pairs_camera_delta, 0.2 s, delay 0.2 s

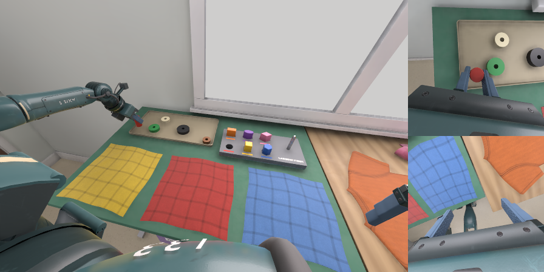R 357 160 251, 0 75 66, 91 27 -31, 110. L -307 -75 705, 23 36 91, 88 32 -35, 27. Base. Head 24 41. Camera 1251, 0 -75 -66

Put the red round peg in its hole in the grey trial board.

R: position x=+0 y=+0 z=+0 | L: position x=+49 y=-5 z=-35 rotation rx=+0.0 ry=+0.0 rz=+0.0 grip=-27 | base forward=+0 left=+0 turn_left=+0.0
